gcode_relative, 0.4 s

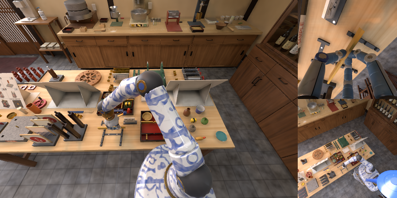R 383 371 73, 1 -1 -100, -100 2 -1, 0, tips 0 -11 145, 6 5 144, -4 5 145. Base. Camera 17 150 825, 63 -2 -77, -3 -100 0

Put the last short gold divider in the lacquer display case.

G91 G1 X7.0 Y-62.2 Z50.9 A0.2 B0.2 C-20.9 S38.1
